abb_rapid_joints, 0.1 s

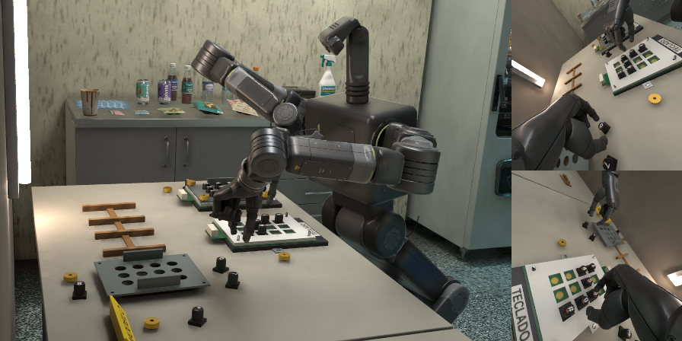R joints 128 15 -106 132 -112 69 -77, 350 35 77, 1 0 -100, 93 37 0, 17, tips 15 24 124, 15 70 125, 7 43 69, -10 41 60, -22 40 55. L joints 105 46 -92 70 127 -81 -67, 554 240 95, -1 0 -100, 0 100 0, 18, tips 15 -24 124, 15 -71 125, 6 -43 74, -10 -40 66, -21 -39 60. Torso joints 208. Base. Camera 1280 1332 568, -55 -80 -25, -83 55 6
T_ROB_R: MoveAbsJ [128.2,14.9,-106.1,131.9,-111.6,69.2,-76.8], vmax, fine, tool0;
T_ROB_R: g_MoveTo 17.4;
T_ROB_R: Set_thumb [14.8,24.2,124.0];
T_ROB_R: Set_index [15.5,69.7,125.3];
T_ROB_R: Set_middle [6.8,43.5,68.9];
T_ROB_R: Set_ring [-10.2,41.4,60.3];
T_ROB_R: Set_little [-21.8,40.3,54.6];
T_ROB_L: MoveAbsJ [104.9,46.1,-91.6,70.1,127.3,-80.9,-67.1], vmax, fine, tool0;
T_ROB_L: g_MoveTo 18.3;
T_ROB_L: Set_thumb [15.3,-23.6,123.8];
T_ROB_L: Set_index [15.3,-70.7,125.0];
T_ROB_L: Set_middle [6.2,-43.3,73.6];
T_ROB_L: Set_ring [-9.8,-39.8,66.1];
T_ROB_L: Set_little [-21.5,-38.9,59.6];
Set_torso [207.7];
Set_base [0.0,0.0,0.0];

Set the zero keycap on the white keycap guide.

T_ROB_R: MoveAbsJ [131.2,22.2,-105.7,134.4,-108.0,69.1,-80.9], vmax, fine, tool0;
T_ROB_R: g_MoveTo 18.0;
T_ROB_R: Set_thumb [14.9,23.7,124.0];
T_ROB_R: Set_index [15.5,70.0,125.3];
T_ROB_R: Set_middle [5.8,44.0,73.1];
T_ROB_R: Set_ring [-10.2,42.4,63.3];
T_ROB_R: Set_little [-21.8,40.3,57.6];
T_ROB_L: MoveAbsJ [101.5,34.4,-91.3,54.6,128.7,-91.5,-87.6], vmax, fine, tool0;
T_ROB_L: Set_thumb [15.5,-24.0,123.8];
T_ROB_L: Set_index [14.9,-69.6,125.0];
T_ROB_L: Set_middle [6.1,-43.4,73.9];
T_ROB_L: Set_ring [-9.8,-39.9,66.1];
T_ROB_L: Set_little [-21.1,-39.4,59.3];
Set_torso [206.7];
Set_base [-0.1,-0.1,0.0];
